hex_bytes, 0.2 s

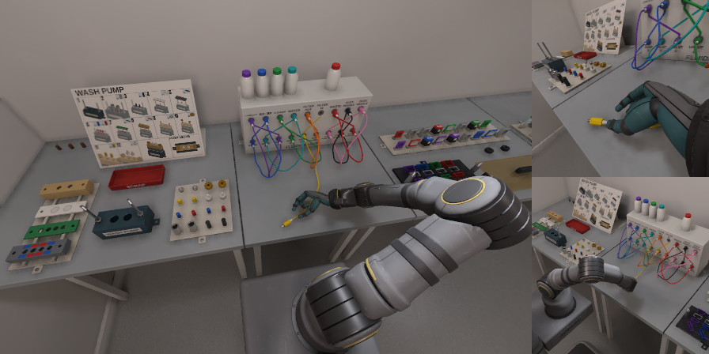R 107 641 371, -68 59 -44, -50 7 86, 11, tips 13 23 105, 13 56 106, 5 37 62. Base. Head -10 51. Camera 675, 0 78 63, 100 0 0

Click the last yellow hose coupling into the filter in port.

7F27FE80C800800800DBD800800800800800800800800800800800800800800
